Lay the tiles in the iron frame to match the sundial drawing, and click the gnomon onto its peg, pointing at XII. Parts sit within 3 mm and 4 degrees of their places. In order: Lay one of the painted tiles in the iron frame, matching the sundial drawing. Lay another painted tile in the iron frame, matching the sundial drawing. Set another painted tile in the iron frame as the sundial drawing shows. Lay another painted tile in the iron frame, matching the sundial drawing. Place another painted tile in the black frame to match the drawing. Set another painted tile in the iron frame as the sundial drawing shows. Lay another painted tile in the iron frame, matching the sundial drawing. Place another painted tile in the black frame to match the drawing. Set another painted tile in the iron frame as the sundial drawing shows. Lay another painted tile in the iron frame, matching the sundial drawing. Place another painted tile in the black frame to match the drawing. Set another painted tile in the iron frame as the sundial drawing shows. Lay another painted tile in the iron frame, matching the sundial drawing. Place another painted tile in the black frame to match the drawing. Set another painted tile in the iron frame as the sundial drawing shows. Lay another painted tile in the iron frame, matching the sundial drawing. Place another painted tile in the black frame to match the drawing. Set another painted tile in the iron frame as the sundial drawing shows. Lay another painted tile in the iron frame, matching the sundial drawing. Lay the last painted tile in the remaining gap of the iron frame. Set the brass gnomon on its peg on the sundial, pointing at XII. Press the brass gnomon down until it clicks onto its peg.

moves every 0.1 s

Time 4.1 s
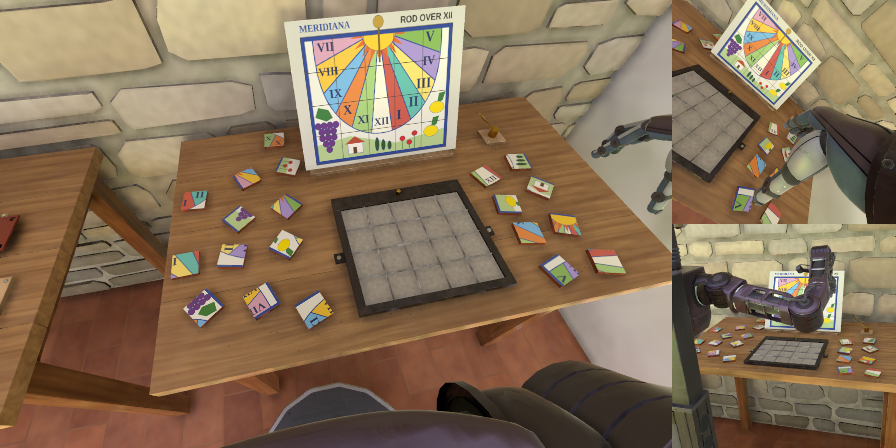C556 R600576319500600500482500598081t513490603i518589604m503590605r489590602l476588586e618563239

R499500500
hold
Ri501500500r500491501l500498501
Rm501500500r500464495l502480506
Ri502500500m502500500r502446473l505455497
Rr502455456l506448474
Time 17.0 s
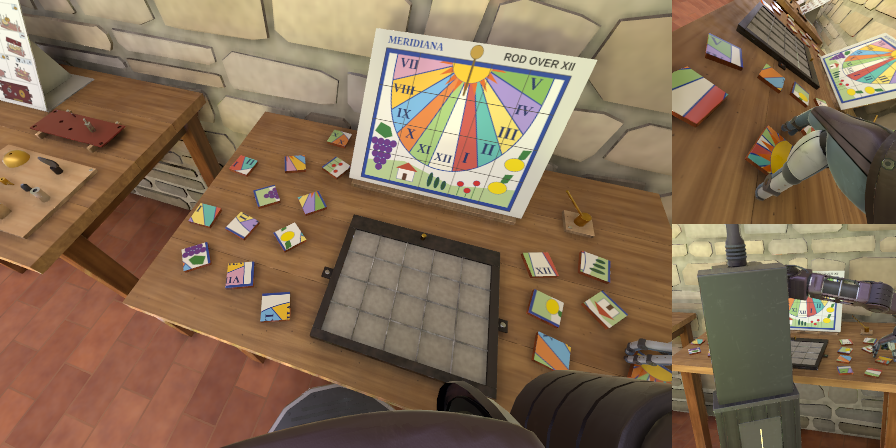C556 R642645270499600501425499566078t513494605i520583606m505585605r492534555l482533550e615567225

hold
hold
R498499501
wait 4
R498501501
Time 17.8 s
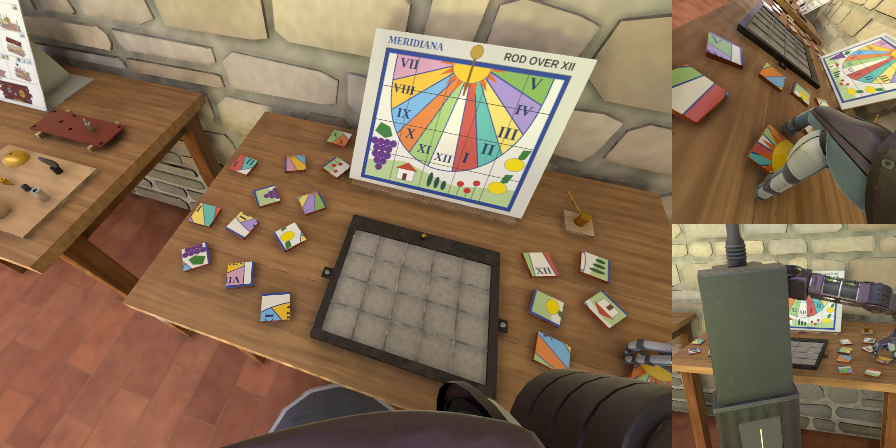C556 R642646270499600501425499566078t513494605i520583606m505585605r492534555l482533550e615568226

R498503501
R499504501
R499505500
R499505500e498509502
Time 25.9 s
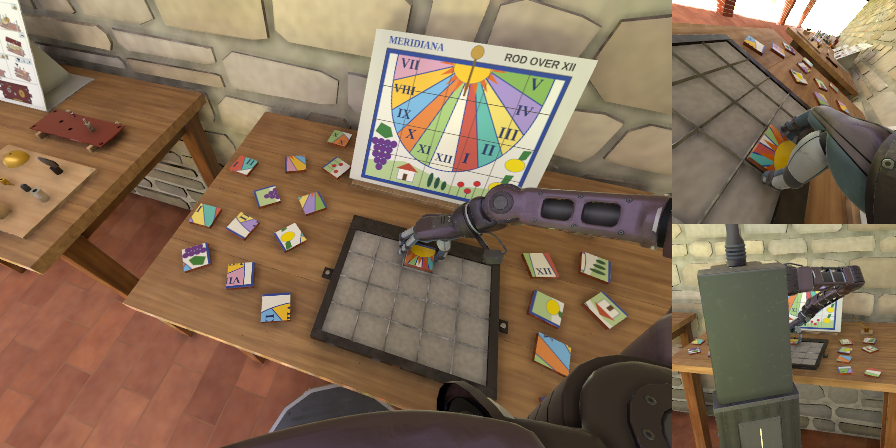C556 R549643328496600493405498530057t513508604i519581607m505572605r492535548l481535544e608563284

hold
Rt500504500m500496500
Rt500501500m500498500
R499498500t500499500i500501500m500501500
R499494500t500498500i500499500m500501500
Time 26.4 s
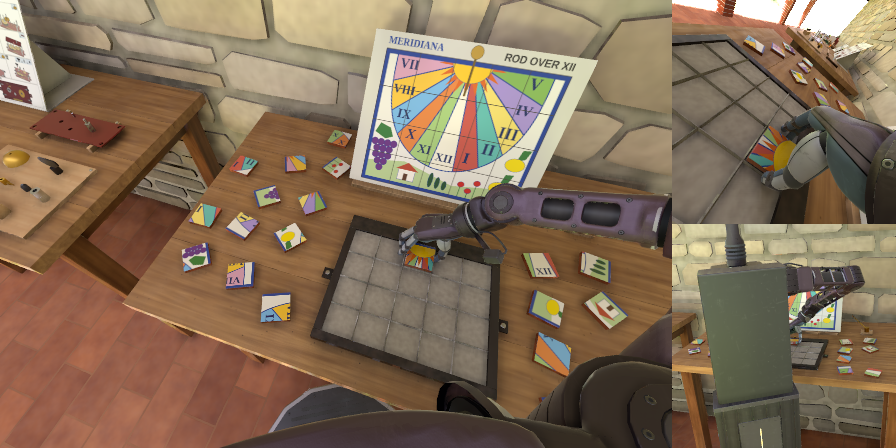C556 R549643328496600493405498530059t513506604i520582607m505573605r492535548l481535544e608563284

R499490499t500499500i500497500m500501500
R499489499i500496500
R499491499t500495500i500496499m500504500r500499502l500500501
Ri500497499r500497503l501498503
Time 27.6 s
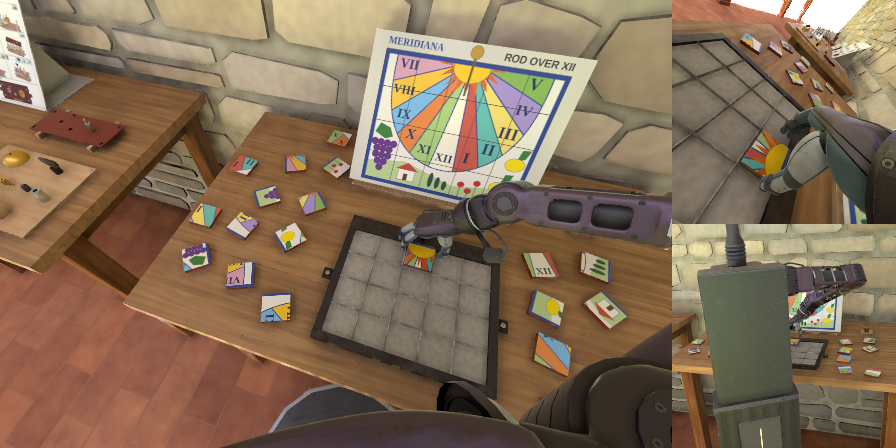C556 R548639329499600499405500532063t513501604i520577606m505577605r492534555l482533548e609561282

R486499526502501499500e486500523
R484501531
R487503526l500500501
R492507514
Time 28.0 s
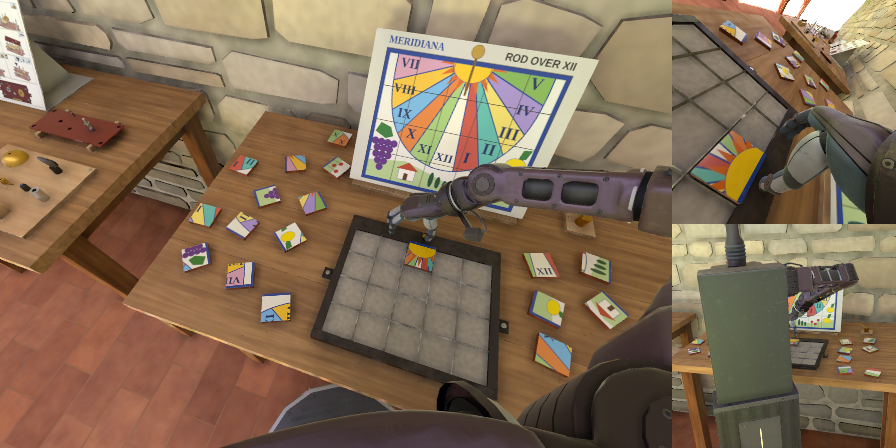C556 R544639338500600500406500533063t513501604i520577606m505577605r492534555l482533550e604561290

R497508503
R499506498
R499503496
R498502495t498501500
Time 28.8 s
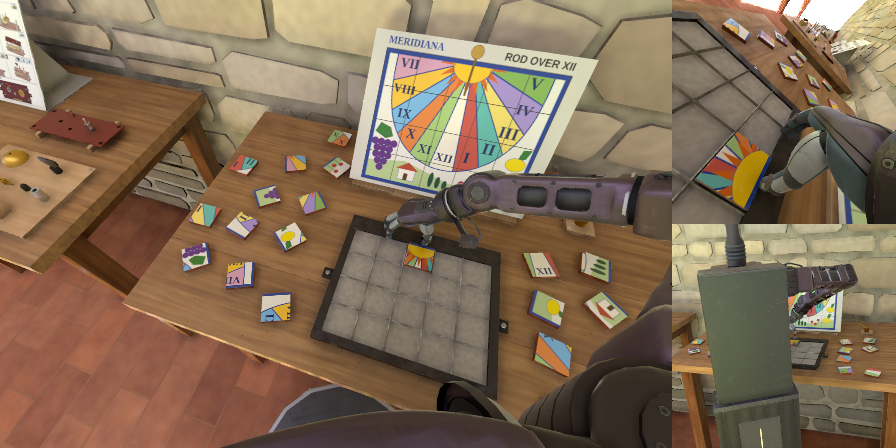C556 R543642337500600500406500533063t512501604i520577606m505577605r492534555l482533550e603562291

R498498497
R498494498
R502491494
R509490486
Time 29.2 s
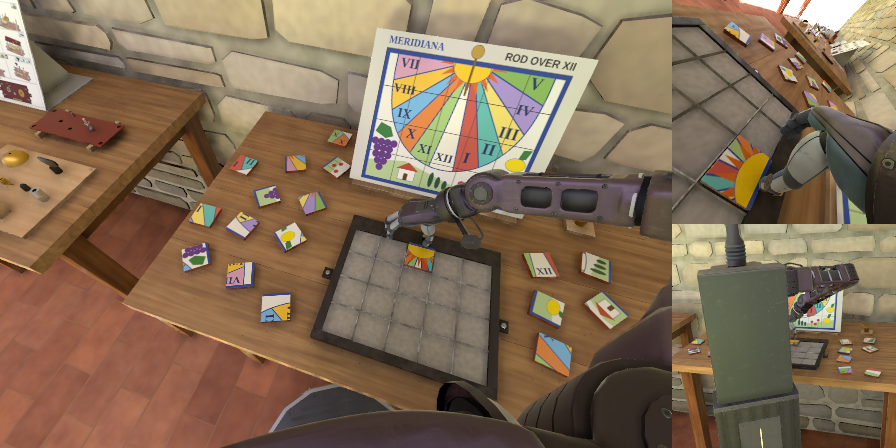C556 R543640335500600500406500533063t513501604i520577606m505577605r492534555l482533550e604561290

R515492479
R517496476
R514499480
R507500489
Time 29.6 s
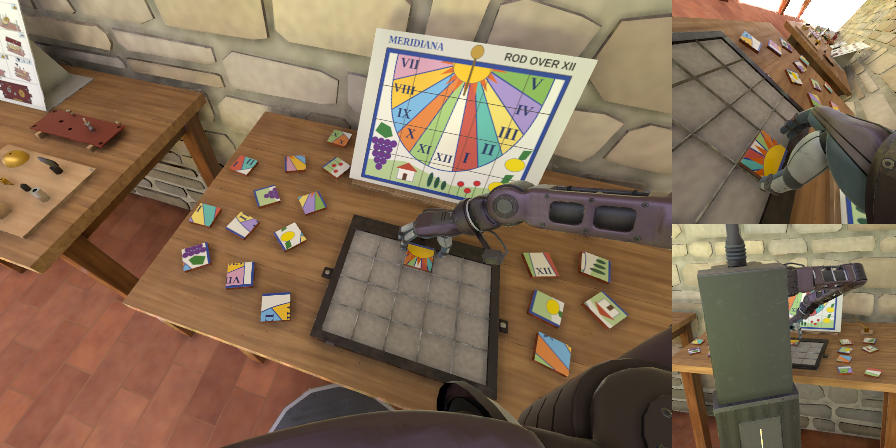C556 R549639328500600500406500533063t513501604i520577606m505577605r492534555l482533550e610560282

hold
hold
hold
hold
R493496497500499500500t500492500i500508500m500508500
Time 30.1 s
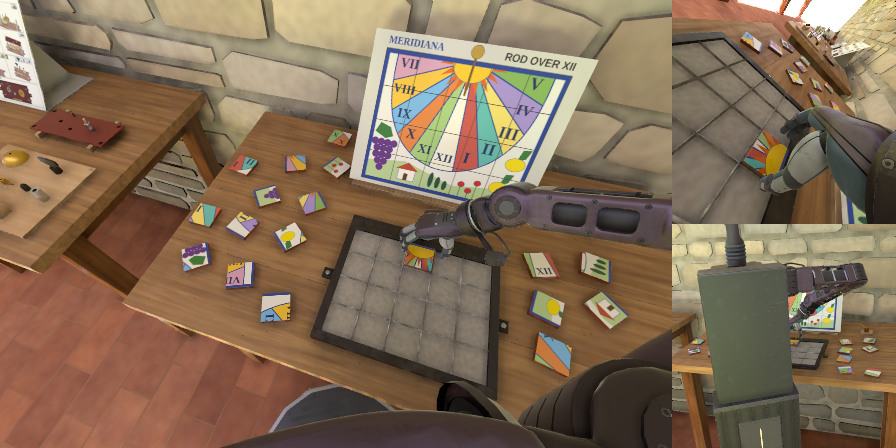C556 R549639327500600500406500533063t513501604i520577606m505577605r492534555l482533550e610560281

R486493495500498500500
R474490491500496500500
R464489487500495500500
R454490484500493500500e487497522
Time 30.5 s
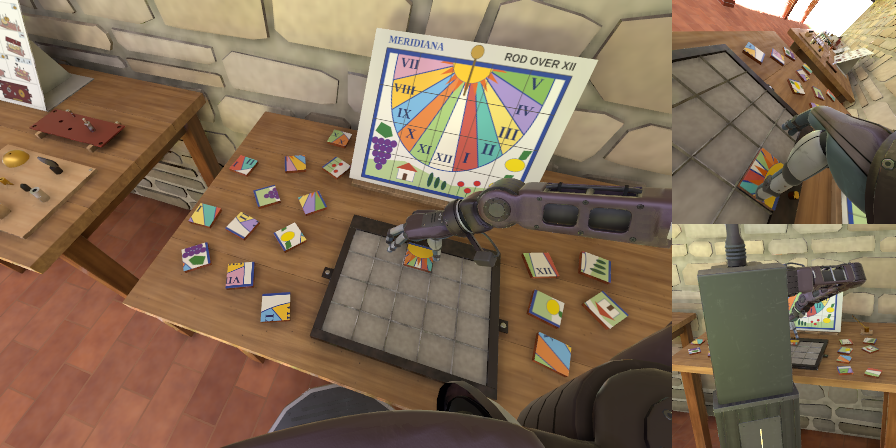C556 R541635324500600500404500529079t513493604i520585606m505585605r492534555l482533550e609560284

R449492482500492500500
R446496481500492500500
R444498480500492500500
R445499480500492500500
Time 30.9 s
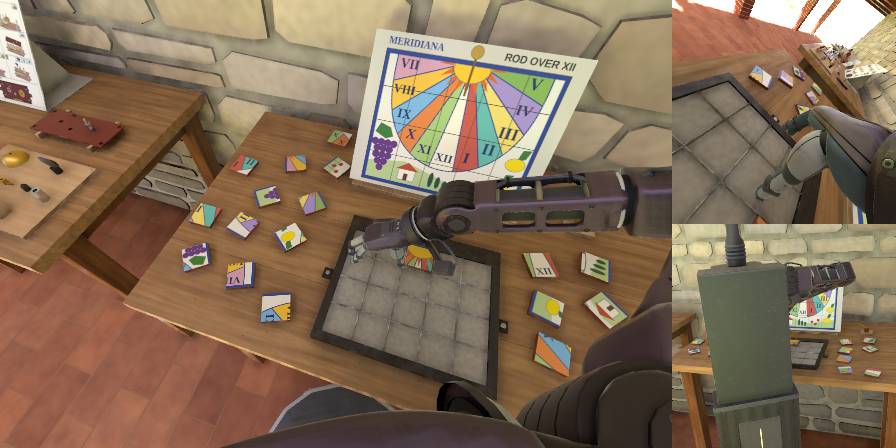C556 R521634318500600500402500519079t513493604i520585606m505585605r492534555l482533550e600561295

R445500480500492500500
R445500480500492500500
R445500480500492500500e458514530
R445500480500492501500e454512528
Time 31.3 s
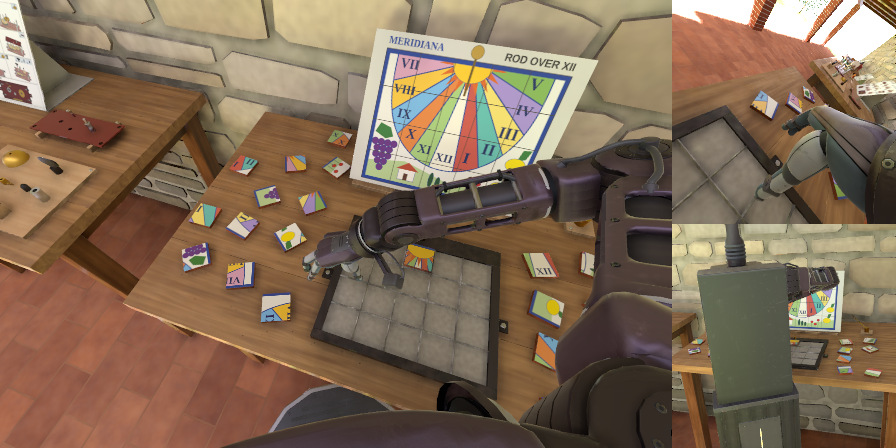C556 R501634311501600500400501508079t513493604i520585606m505585605r492534555l482533550e586567307

R446501481500492501500e452514524
R451503482500493500500e454514519
R457506484500494500500
R466509488500495500500
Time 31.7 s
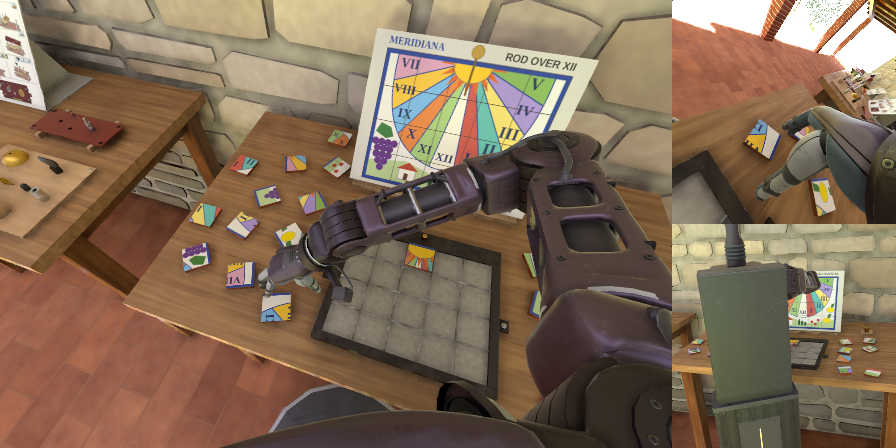C556 R482635304501600500400501498079t513493604i520585606m505585605r492534555l482533550e568572316

R476510491500496501500
R486508494
R492506496
hold
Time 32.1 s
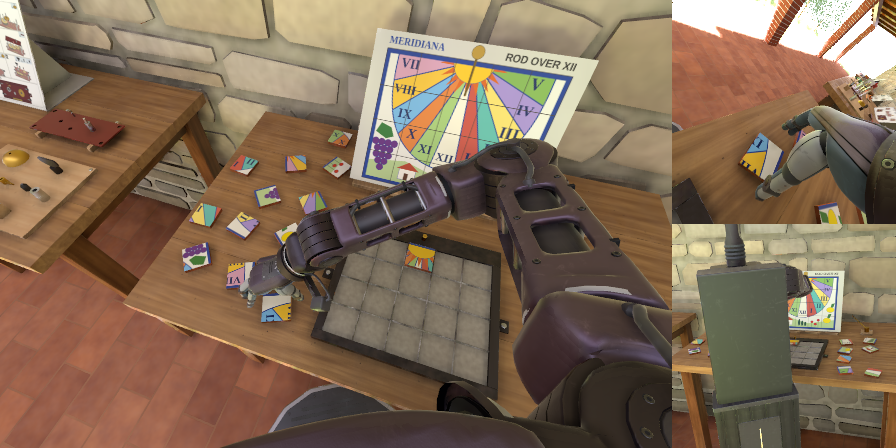C556 R475638302500600500400500495079t513493604i520585606m505585605r492534555l482533550e561575317

hold
hold
R500509499t500505500i500498500m500495500
R500517499500499500500
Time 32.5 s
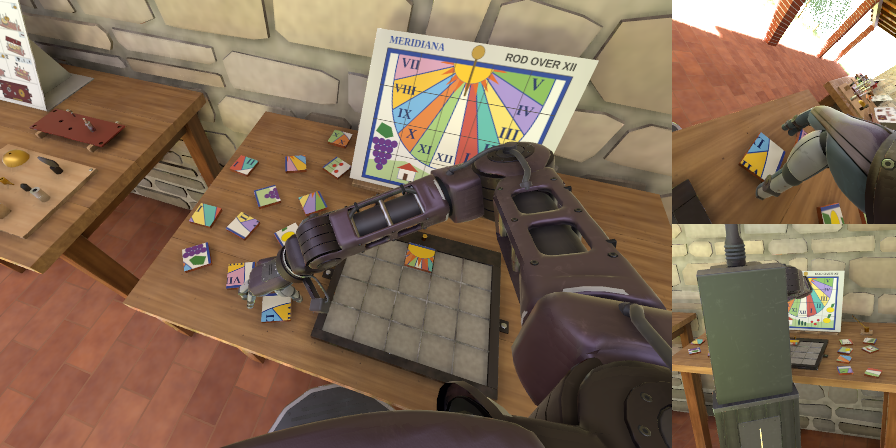C556 R475640302500600500400500495075t513496605i520584606m505583605r492534555l482533550e561576317

R500521499500499501500t500505500i500498500
R500518500t500504500i500497500m500495500
R500513500t500505500m500495500
R499508499t500505500i500497500m500495500
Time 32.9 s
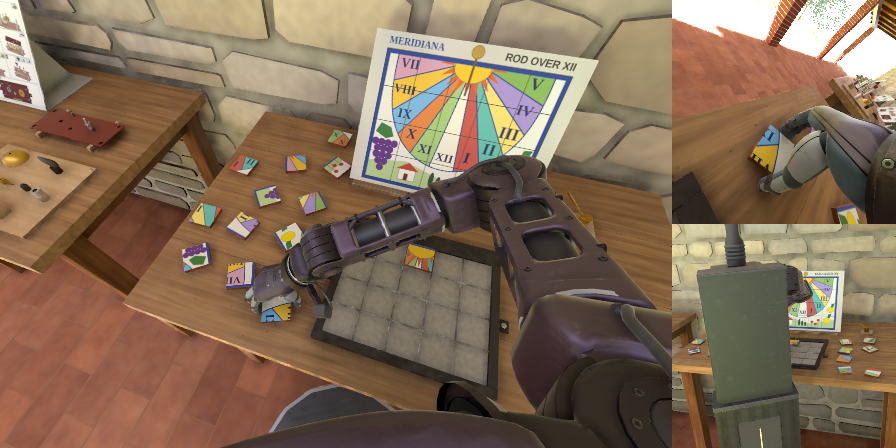C556 R475646302499600500400499494066t513501605i519580606m505578605r492534555l482533550e561580315

Rt500505500i500498499m500495500
R499502499t500505500i500498499m500495500
Rt500505500i501497500m500495500
Rt500504500i501495500m500495500
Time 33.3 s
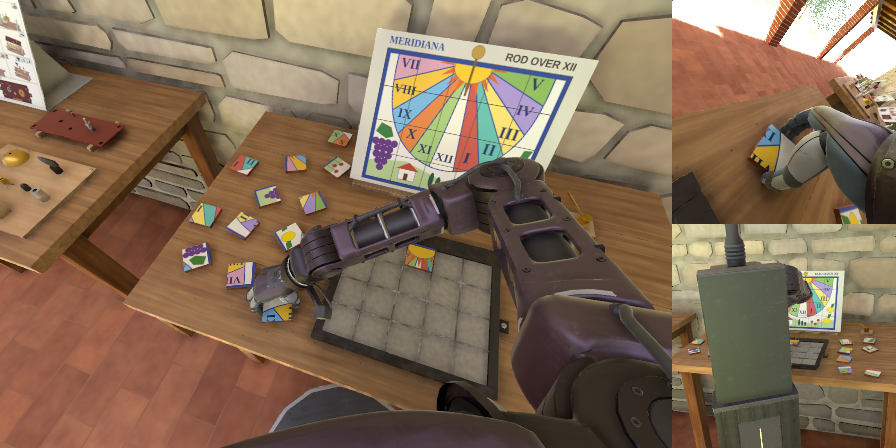C556 R475647302499600500400499494056t513506605i520577605m505573605r492534555l482533550e561581315

Rt500499500i500494500m500500499
hold
Ri500495500
Ri500495500
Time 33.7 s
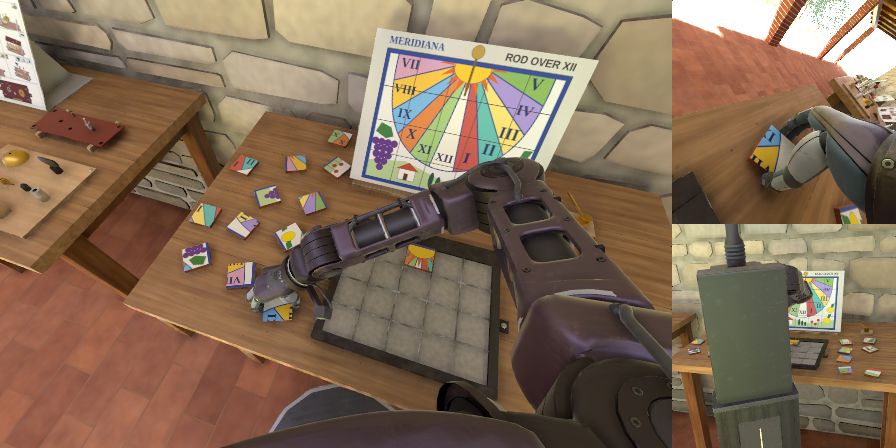C556 R475647302499600500400499494055t513505605i520572605m505573604r492534555l482533550e561581315

Rt500502500i500499500m500499501
Rt500508500i500498500m500497500r500500499l500500499
Rt500513500i499496500m500495500r500500497l500500498
hold
Ri499494500m500495500l501500498
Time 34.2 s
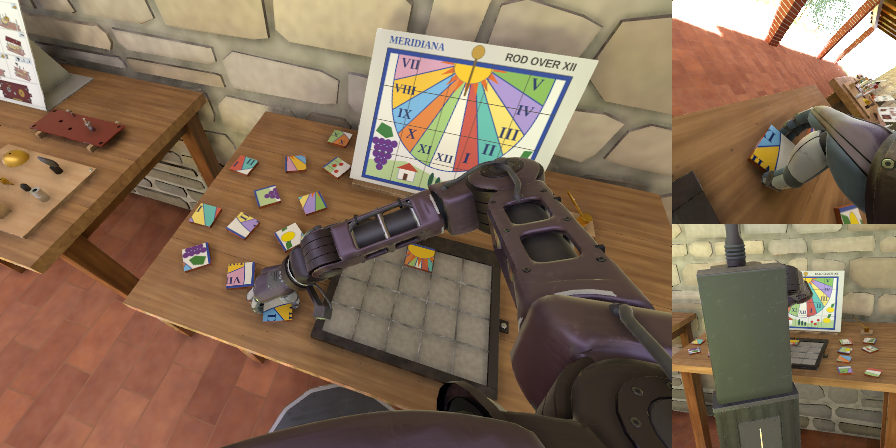C556 R475647302499600500400499494052t513507605i520572605m505572605r492534553l482533548e561581315

R499495499t501509500i500494500r500500498l501500498
R499487499t501508500r500500498
R501478500500499500500r500500498l500500498
R504472502500497499500i500495500r500500498l500500498
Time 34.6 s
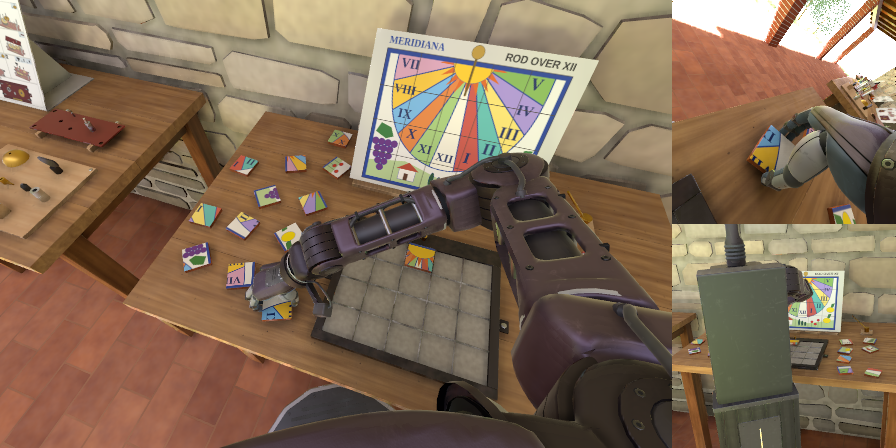C556 R475643302499600500400499494052t513506605i520571605m505571605r492533551l483533546e561579316

R508472504501492499500m500497500r500500498
R513476507501488499500l500501498
R518484509500484499500
R522491511499481499500m500496499r499501499
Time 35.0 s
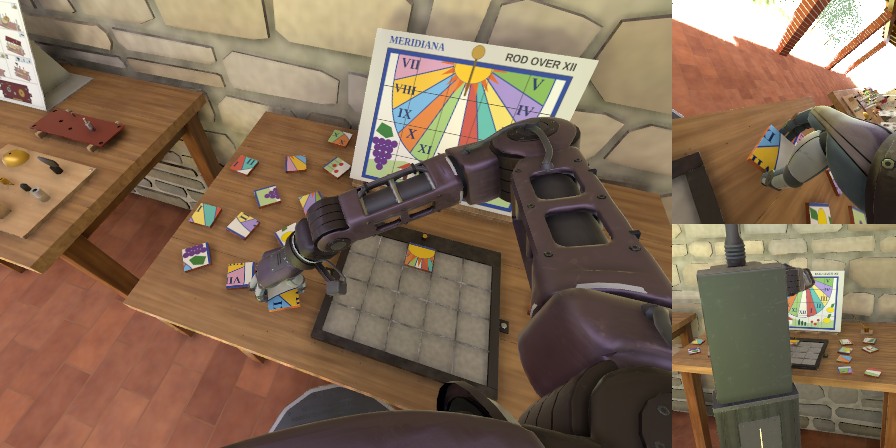C556 R480634304500600501402500480052t513506605i520571605m505571606r492533549l482534544e564567318

R525497513500479499500
R526499514500478500500
R525500513500478500500i499496500r500501500
R525500512499478500500
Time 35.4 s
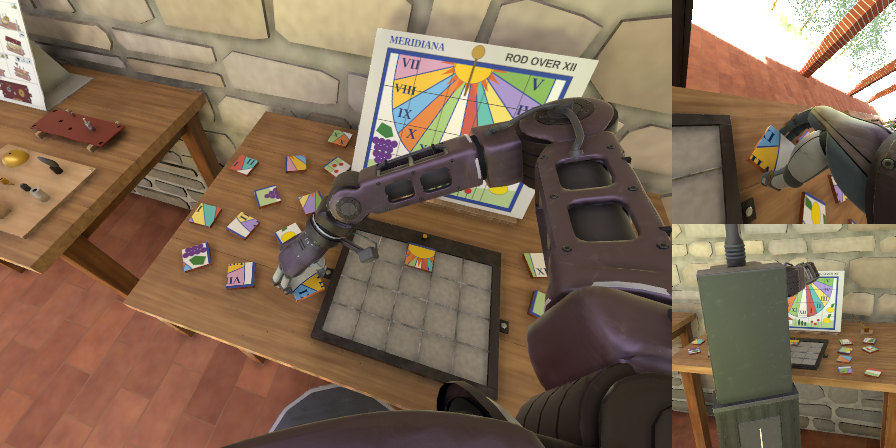C556 R489634309500600501410500457052t513506605i520571605m506571605r492534548l482534544e569562317

R525500511500478500500
R526499512500478500500
R525499512500478500500e507501497
R526500513500478500500e503499499
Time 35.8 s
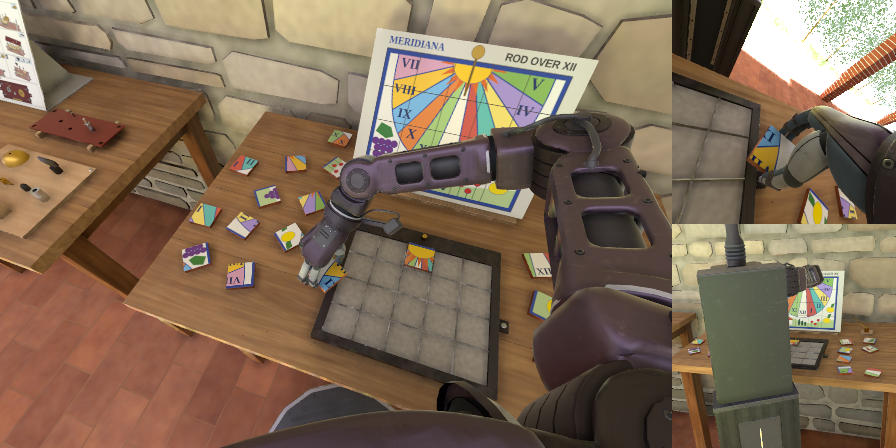C556 R500633314500600500428500430052t513506605i520571605m505571605r492535548l482534544e573564315

R525500513500478500500
R525501513501478499500
R524502512501479499500
R522505510500481499500e497500501
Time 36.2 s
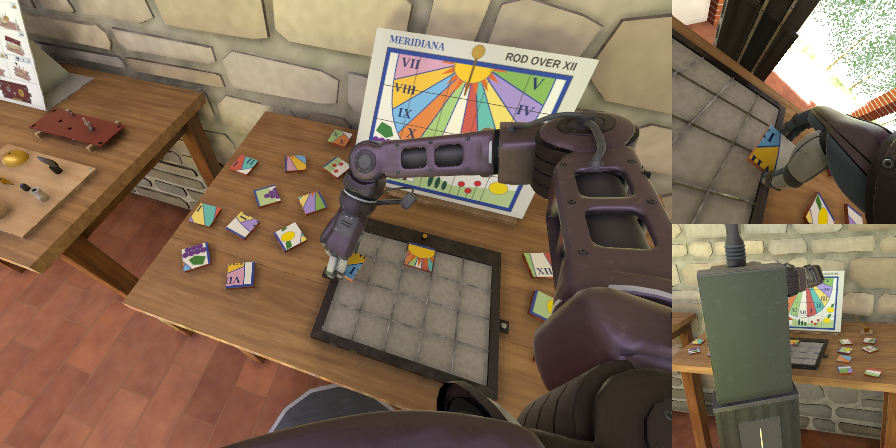C556 R510634319499600500451500413052t513506605i520571605m505571605r492535548l482534544e574564315

R518508508500484500500e494498503
R513510506500488500500e494497503
R508509504501493499500e494499503
R504507502501496499500
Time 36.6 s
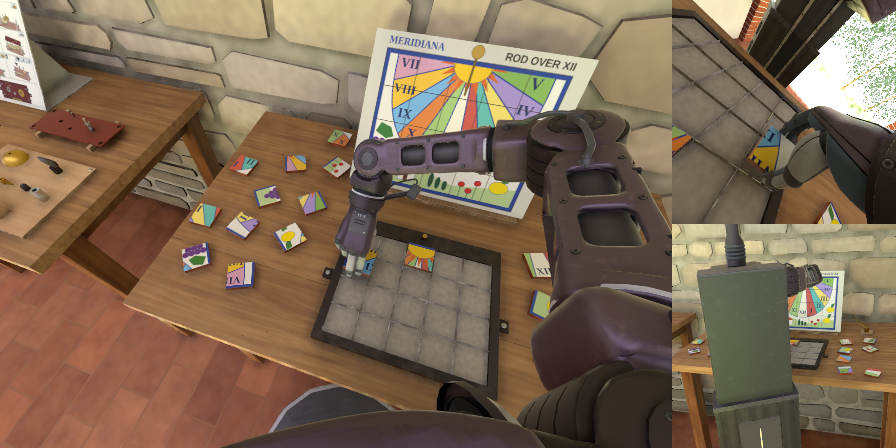C556 R516637322499600500466500406052t513506605i520571605m505571605r492535548l482534544e572564316

R501504501
R500502499
hold
hold
hold
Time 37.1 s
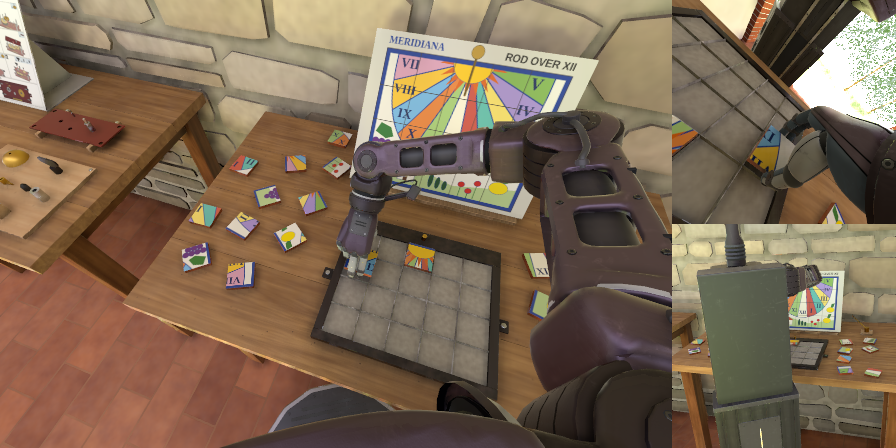C556 R517639322500600500468500405052t513506605i520571605m505571605r492535548l482534544e571565316

hold
R498504499499499498500
R496509498498499496500
R496511497498499495500
R496509498499499496500e488500504
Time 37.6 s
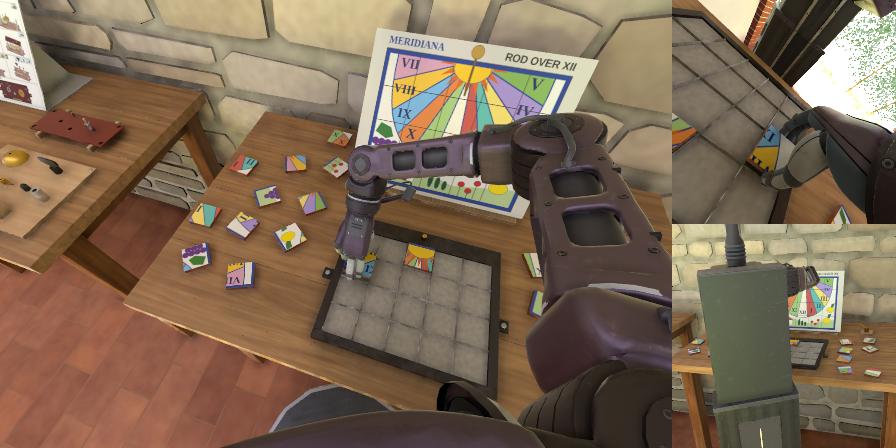C556 R516641322503600499468500405052t513506605i520571605m505571605r492535548l482534544e568566317

R498506499e492496503
Re494495503
R499501499
R498500499
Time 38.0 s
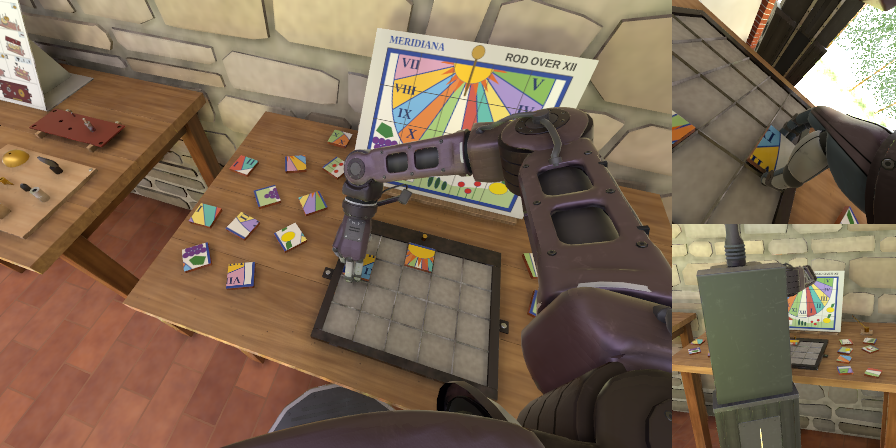C556 R516643322505600498469500405052t513506605i520571605m505571605r492535548l482534544e565565318

hold
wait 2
Rt500506500i500497500m500498500
Rt500502500i500499500m500499500
Rt500499500i500501500m500501500
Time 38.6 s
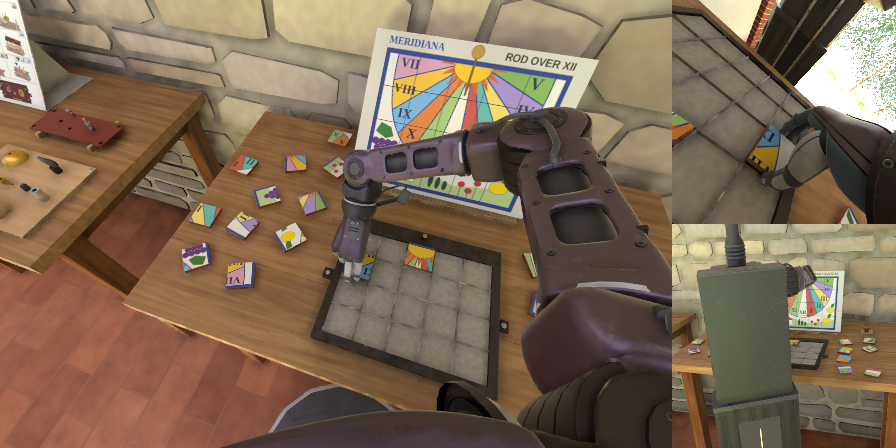C556 R515643322505600498469500405053t513506605i520572605m505571605r492535548l482534544e565565318

R499499500t500497500i500503500m500503500
Rt500496500i500504500m500504500
R499499499
Rt500498500i500503500m500504500r500500502l500500502
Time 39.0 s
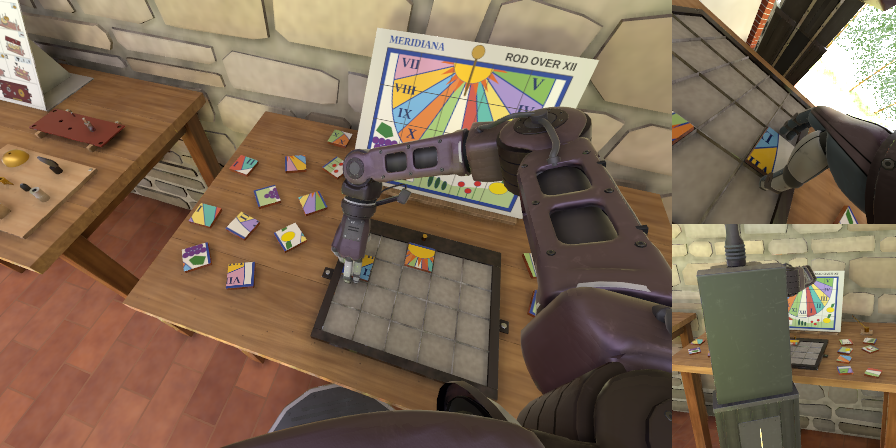C556 R515643322505600498469500405061t513502605i520575605m506575605r492535549l482534544e565565318

Rr500500503l500499503
R500498499r500499503l500499502
R500495499i500501500r500500502l501498503
R499491499r500500502
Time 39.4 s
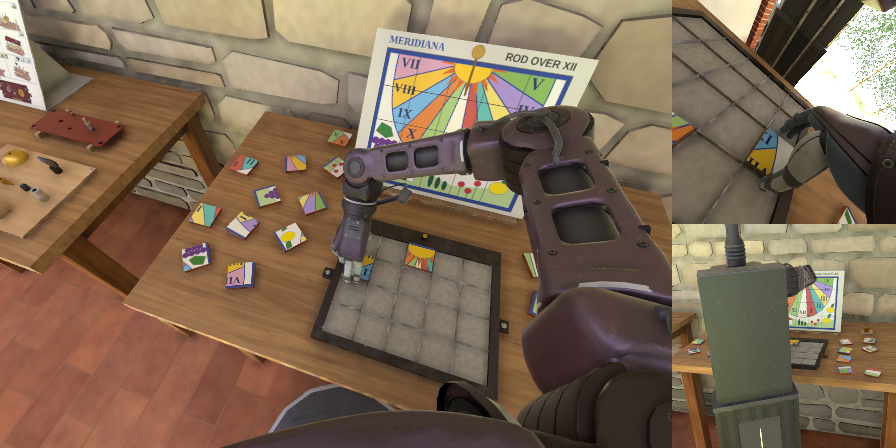C556 R515642322505600498469500405063t513502605i520577606m506578605r492534552l482533547e565565318

R499489499r500500502
R499490499l500500501
Rr500500502l500500501
hold
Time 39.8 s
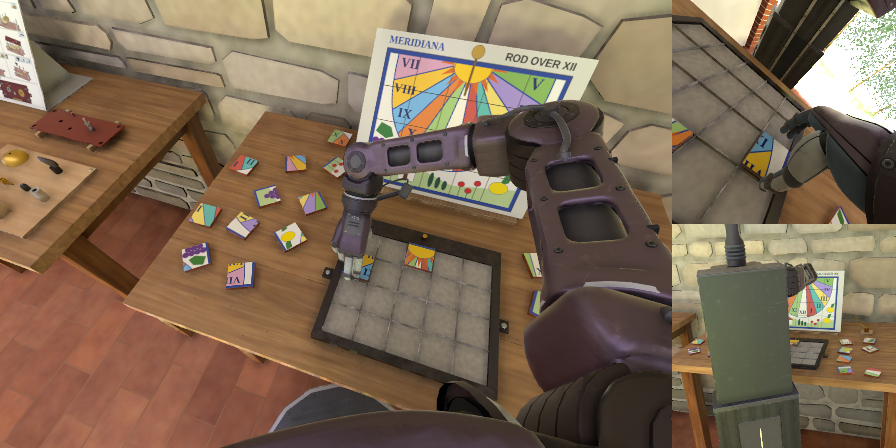C556 R515639322505600498469500405063t513502605i520577606m506578605r492534554l482532549e566563318

hold
R503496498500498500500t500494500i500506500m500505500r500500501l500501501
R507492497500495501500
R513489497501491502500m500505500e508486499
R518488495501488503500e510481498
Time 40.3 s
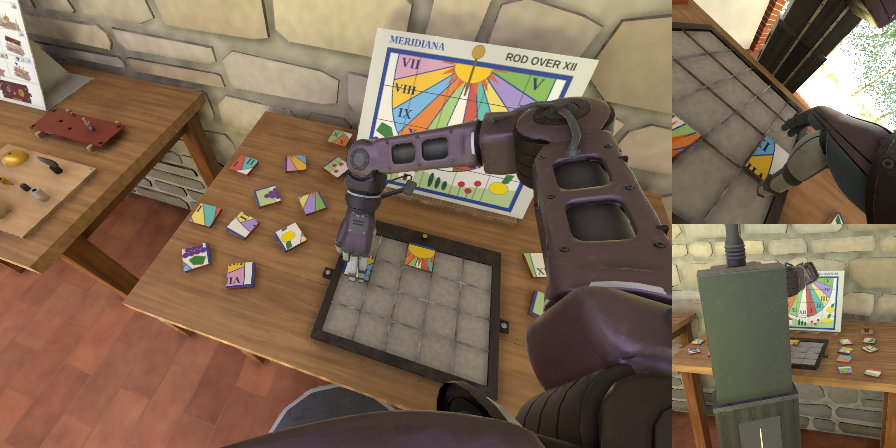C556 R518637322504600499475500403074t513496605i520583606m506582605r492534555l482533550e568561317

R523489495501485503500e512482497
R526491494500483502500e512483496
R526495494500483502500e510486497
R523497494500485501500e508489497
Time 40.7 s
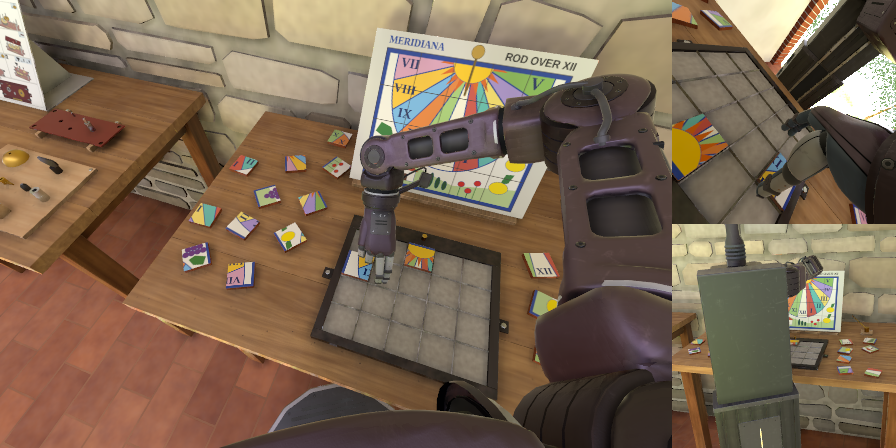C556 R526634320501600500492500400075t513495605i520583606m506583605r492534555l482533550e572554316

R517499495500489500500
R512499497500492500500
R507500498500495500500
R504500498
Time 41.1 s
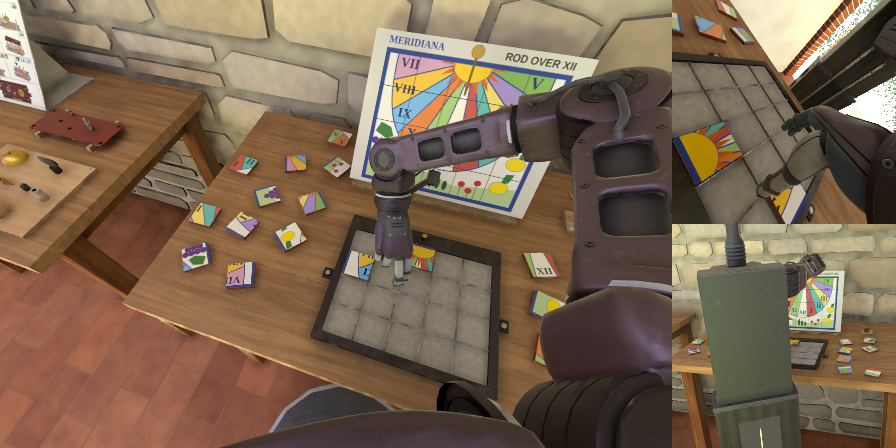C556 R533633319499600500507500400075t513495605i520583606m506583605r492534555l482533550e575553315

R501500498500499499500
hold
hold
hold
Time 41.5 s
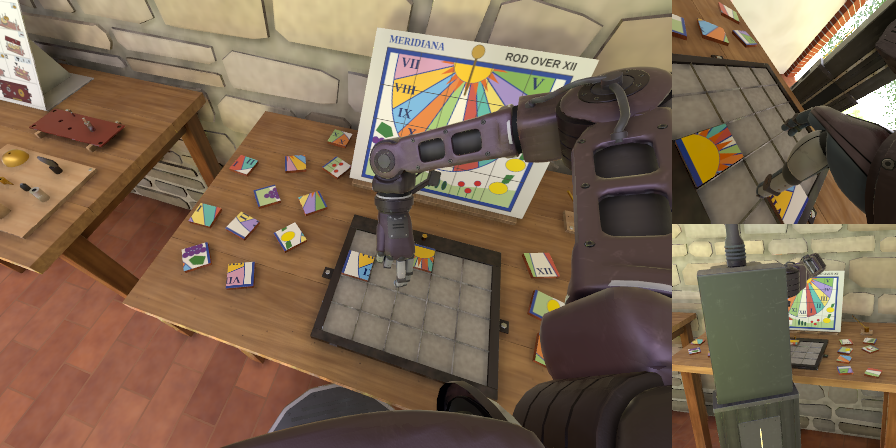C556 R533633319500600500508500400075t513495605i520583606m506583605r492534555l482533550e575553315

B502505503
B506515508
B511527514
B516537519
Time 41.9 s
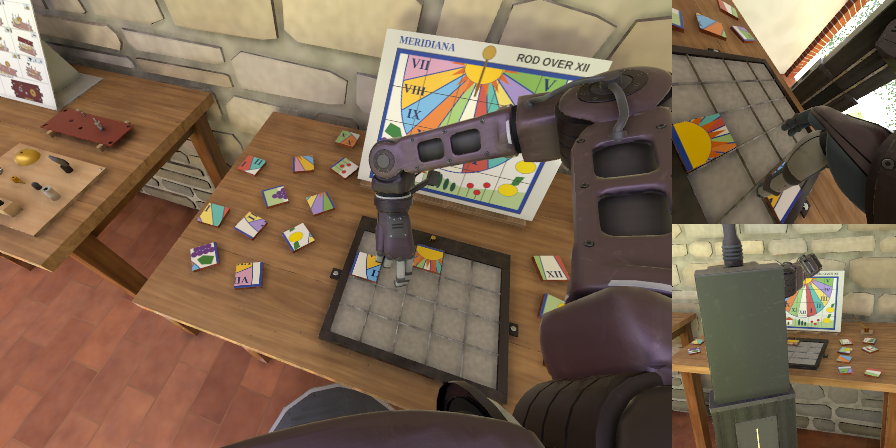C556 R532633319500600500508500400075t513495605i520583606m506583605r492534555l482533550e573553316

B520547524
B522554528
B523559530
B525563532
